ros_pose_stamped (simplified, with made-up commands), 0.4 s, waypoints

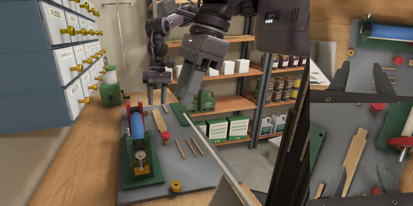R 503 -137 116, 11 24 -97, 88 43 21, 52. L 491 166 246, 34 -4 -94, 0 -100 4, 40. Base. Camera 596 495 371, -12 -92 -38, -99 16 -7
right_pose: {position: {x: 0.5033, y: -0.1374, z: 0.1157}, orientation: {x: -0.517, y: -0.846, z: -0.131, w: 0.014}}
right_gripper: {position: 0.0516}
left_pose: {position: {x: 0.4914, y: 0.1665, z: 0.2456}, orientation: {x: 0.985, y: 0.001, z: 0.172, w: 0.021}}
left_gripper: {position: 0.0395}
base: {forward: 0.0000, left: 0.0000, turn_left: 0.000}

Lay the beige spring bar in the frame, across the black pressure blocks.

right_pose: {position: {x: 0.4969, y: -0.1794, z: 0.0766}, orientation: {x: -0.680, y: -0.713, z: -0.130, w: 0.111}}
left_pose: {position: {x: 0.4914, y: 0.1664, z: 0.2456}, orientation: {x: 0.985, y: 0.001, z: 0.172, w: 0.021}}
base: {forward: 0.0000, left: -0.0001, turn_left: 0.000}
